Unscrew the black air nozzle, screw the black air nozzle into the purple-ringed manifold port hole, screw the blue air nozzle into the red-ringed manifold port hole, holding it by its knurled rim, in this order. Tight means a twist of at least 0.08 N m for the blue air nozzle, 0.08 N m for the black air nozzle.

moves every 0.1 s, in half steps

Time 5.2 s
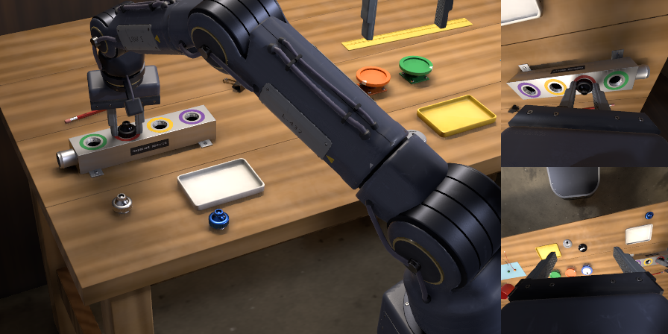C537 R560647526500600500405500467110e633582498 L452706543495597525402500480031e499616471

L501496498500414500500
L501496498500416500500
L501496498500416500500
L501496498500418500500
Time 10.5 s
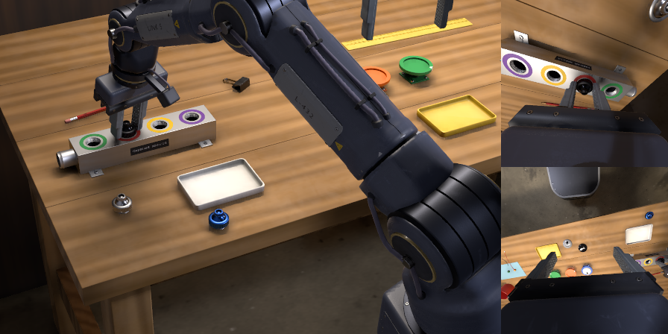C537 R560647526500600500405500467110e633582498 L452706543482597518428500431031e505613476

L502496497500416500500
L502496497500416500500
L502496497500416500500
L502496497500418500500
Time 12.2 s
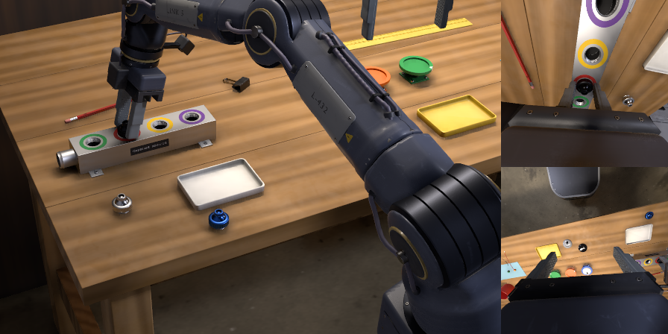C537 R560647526500600500405500467110e633582498 L452706542478597487550500414040e515628493

L501496498500574500500
L501496498500596500500
L503498500500606500500
L503498500500606500500
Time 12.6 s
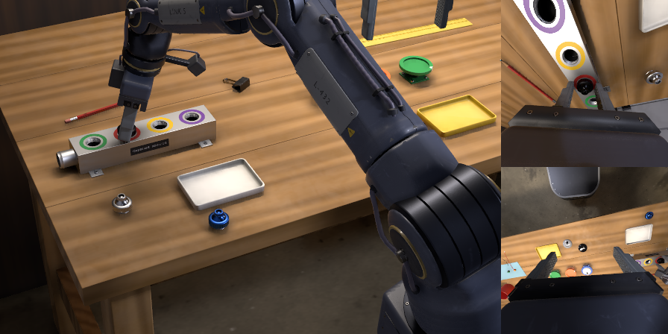C537 R560647526500600500406500467110e633582498 L452706543475597503487500401041e515617487

L503498500500606500500
L503498500500606500500
L503498500500606500500
L503496500500604500500
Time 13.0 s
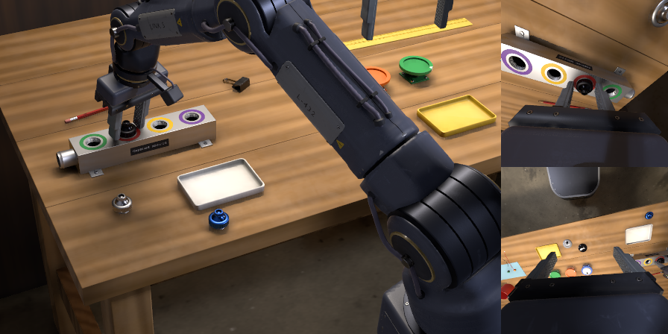C537 R560647526500600500405500467110e633582498 L452706543485597520420500440041e505613476

L503496500500608500500
L504498498500606500500
L504500498500606500500
L504498498500604500500
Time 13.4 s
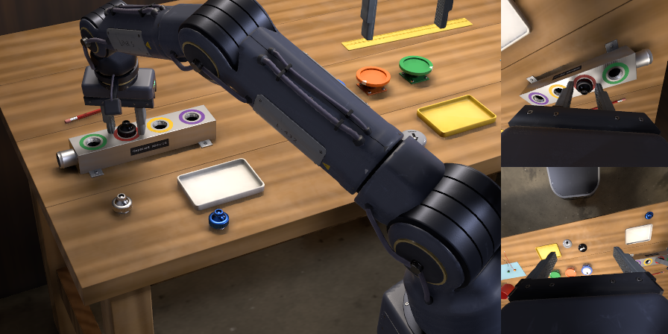C537 R560647526500600500405500467110e633582498 L452706543504597525401500516041e495621470

L504498498501584498500
L504498498501560498500
L504498498502540501500
L504498498502522501500
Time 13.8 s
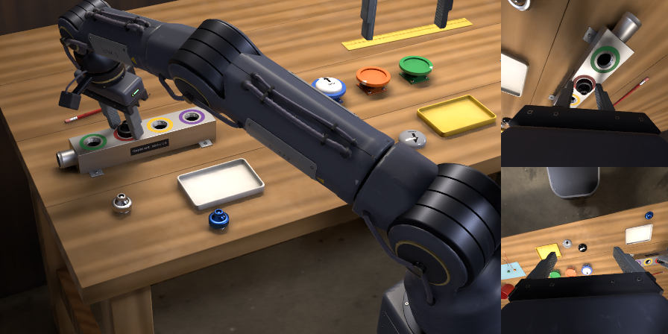C537 R560647526500600500406500467110e633582498 L452706543516597521421500561041e493631472

L504498498500510500500
hold
L503498500
hold
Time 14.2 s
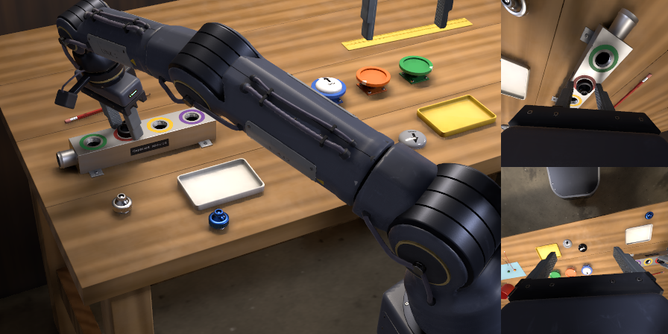C537 R560647526500600500405500467110e633582498 L452706543517597520423500564041e493632473

hold
L503498500500498500485
L503498500500496500500
L504496498500482500500
L502496497499462502500
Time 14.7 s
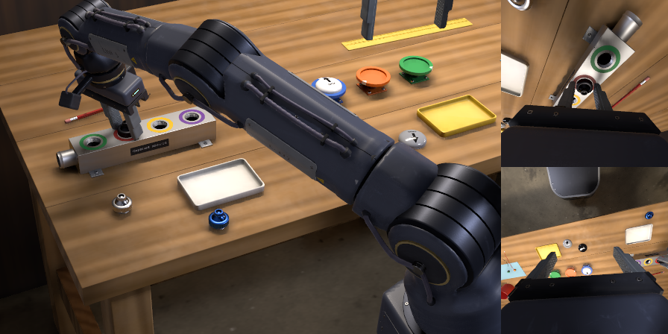C537 R560647526500600500405500467110e633582498 L452706543515597521417501556032e493631472

L501496498500440503500
L501498498500424500500
L501498498500418500500
L501498498500416500493
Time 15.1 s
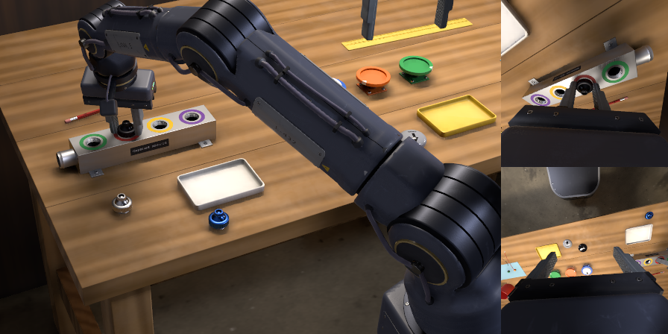C537 R560647526500600500405500467110e633582498 L452706543501597526400500504031e495620470

L501498498500416500504
L502498497500414500500
L502498497500416500500
L502498497498416499500
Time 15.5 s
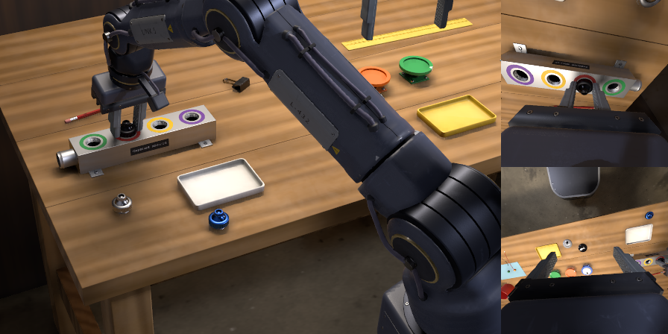C537 R560647526500600500405500467110e633582498 L452706543487596523413500450031e503613474

L502498497498416499500
L502498497500416500500
L502498497500414500500
L502496497500416500500
